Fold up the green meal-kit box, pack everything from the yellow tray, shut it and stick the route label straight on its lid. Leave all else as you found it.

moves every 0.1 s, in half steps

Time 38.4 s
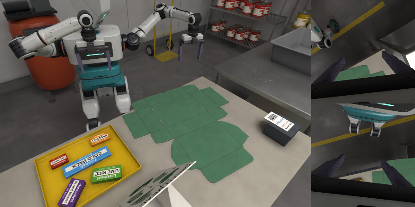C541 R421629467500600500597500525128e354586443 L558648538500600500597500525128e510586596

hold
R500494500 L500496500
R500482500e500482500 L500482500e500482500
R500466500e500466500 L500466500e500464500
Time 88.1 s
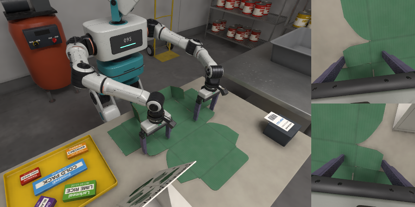C541 R502677384504600503422505438128e429595403 L568677435496600497422495438128e557613511

R512464508508500488500 L488464492492500512500
R514458510512500484500 L488458490488500516500
R516452512516498480500e470486491 L484452488484500520500
R518450514518498476500 L482450486482502522500
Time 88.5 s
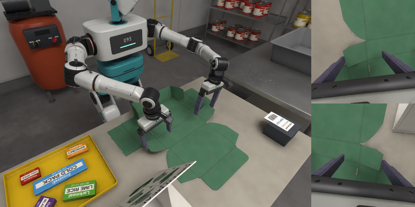C541 R503668385515598511423519439128e424593401 L566668434486598488424481438128e559611514

R520452516520500474500 L480450484480502526500
R516454514525500470500 L484454486475500530500
R498472498525500466500 L504474500471500531500
R478494478521502464500 L528494515469498527500
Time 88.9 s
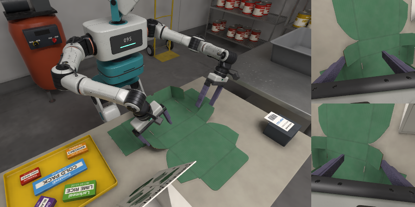C541 R504660385533591525428541443128e414595398 L565660433468591473429459443128e562613521

R473518459509510460500 L546518519464490517500
R475532456499518456500 L550532515458482509500
R485532468499518460500 L536532509462482507500
R496524480503514468500 L520524498468486509500
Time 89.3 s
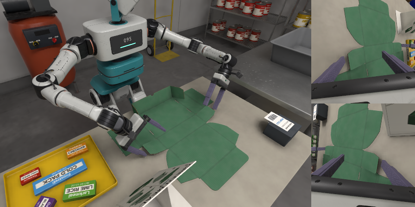C541 R499666377564574522441565453128e393605397 L575666436464574443440435453128e565624540

R508510494510508474500 L504508492476492516500
R514496508514504478486 L490494490482496520486
R516490512514502482500 L482490486486498518500
R518490514512500484460 L480492486488500516460
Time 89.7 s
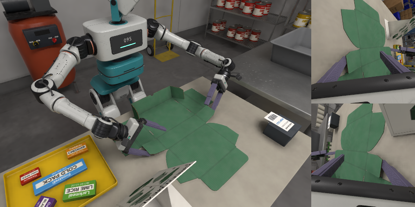C541 R502665378575561526451578461127e388612399 L573665434457560432451422461104e564629544

R514496510512500482460 L486496490488500516473
R506504506514500482460 L492504494488500516464
R500510500512500484461 L500510500488500516500
R496514496510500486460 L506516504488500514461
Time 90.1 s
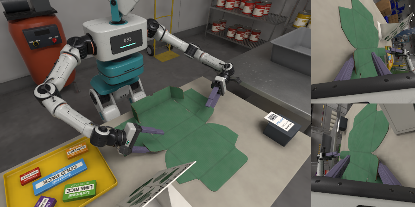C541 R504666379582548532461587469088e388618400 L572666433451548427461413469047e561634543

R492522494508500488460 L508522506490500510500
R490528494506500492460 L508528506494500508479
R488532492504500496460 L512532510
R488530490502500498460 L512532510500500502484
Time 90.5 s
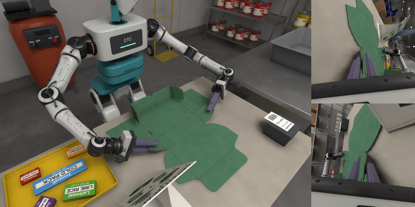C541 R501672377584542533466590473019e389624402 L574672435448542426466410473016e560637542

R492518496 L508520506
R498506500
L502504502502500498500
hold
hold
